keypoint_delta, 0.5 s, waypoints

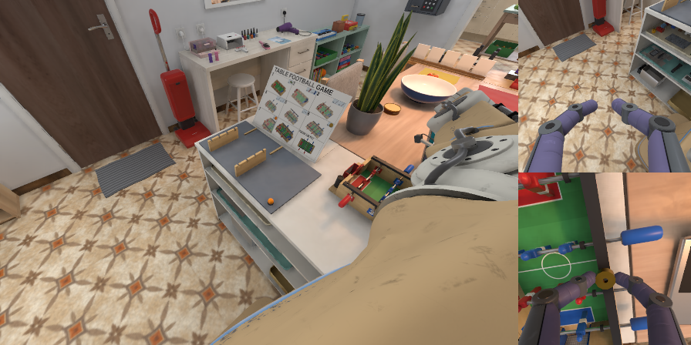R 571 556 477, 1 100 0, 87 0 50, 21, tips 0 -18 145, 0 19 147. L -544 438 -26, -7 64 76, 100 0 9, 17, tips 0 17 146, 0 -17 146. Base. Head -40 48. Camera 654, 0 74 67, 100 0 0

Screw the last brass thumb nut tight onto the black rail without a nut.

R500500500536499469463500530t500495500i500505500 L500500500505500500496500500t500500500i500500500 B500500500
